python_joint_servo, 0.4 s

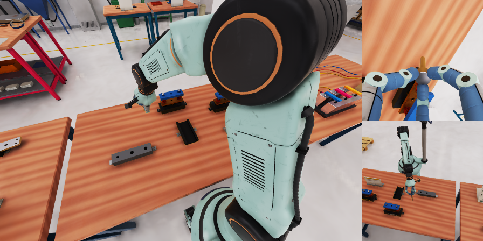R joints -20 16 105 -3 29 22, 536 194 202, 41 15 -90, 91 -4 41, 16, tips 0 -15 145, 14 8 145, -15 9 145. Torso joints 312. Base. Head -20 52. Camera 40 184 658, 58 -21 -78, -35 -94 0
arm.servo_j([-0.348, 0.278, 1.831, -0.045, 0.500, 0.379])
arm.gripper.move(0.016)
arm.move_thumb(0.000, -0.015, 0.145)
arm.move_index(0.014, 0.008, 0.145)
arm.move_middle(-0.015, 0.009, 0.145)
torso.move(0.312)
base.move(0.000, 0.000, 0.000)
head.move(-0.352, 0.901)

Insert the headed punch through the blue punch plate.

arm.servo_j([-0.189, 0.405, 1.514, -0.011, 0.828, 0.199])
arm.gripper.move(0.020)
arm.move_thumb(0.000, 0.011, 0.128)
arm.move_index(-0.019, -0.011, 0.117)
arm.move_middle(0.019, -0.011, 0.117)
